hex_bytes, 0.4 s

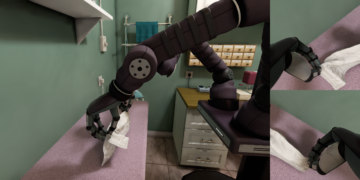R -48 259 578, -3 100 -8, -98 -1 20, 0, tips 15 29 139, 20 44 139, 5 41 140, -12 42 136, -27 45 121. L -86 260 400, 2 100 8, 98 0 -21, 0, tips 16 -37 138, 20 -51 141, 4 -51 141, -13 -44 136, -28 -47 121. Camera 1264, 0 29 96, 100 -1 0

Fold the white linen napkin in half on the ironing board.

80C7DD7D2800800800FFF8008008008008008008008008008008008008008008008058257C9800800800FFF80080080080080080080080080080080080080080C800
